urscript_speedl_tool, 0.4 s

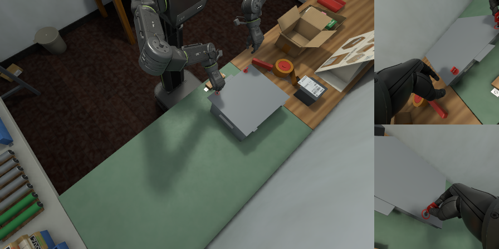R 158 793 495, 9 99 -6, 53 -9 -84, 0, tips 15 32 104, 14 44 106, 5 38 53, -9 36 47, -18 35 42. L 332 744 705, 0 100 0, -53 0 85, 13, tips 13 -21 104, 13 -58 105, 5 -36 62, -8 -34 56, -18 -33 50. Base. Camera 951, 0 94 35, 100 1 0

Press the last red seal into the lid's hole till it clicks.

speedl(in_tool([-0.004, 0.003, 0.002, 0.00, 0.00, 0.00]), a=5) # right
rq_move(255) # right
set_thumb([0.000, 0.000, 0.000]) # right
set_index([0.000, 0.000, 0.000]) # right
set_middle([0.000, 0.000, 0.000]) # right
set_ring([0.000, 0.000, 0.000]) # right
set_little([0.000, 0.000, 0.000]) # right
speedl(in_tool([0.000, 0.000, 0.000, 0.00, 0.00, 0.00]), a=5) # left
rq_move(213) # left
set_thumb([0.000, 0.000, 0.000]) # left
set_index([0.000, 0.000, 0.000]) # left
set_middle([0.000, 0.000, 0.000]) # left
set_ring([0.000, 0.000, 0.000]) # left
set_little([0.000, 0.000, 0.000]) # left
set_base([0.000, 0.000, 0.000])
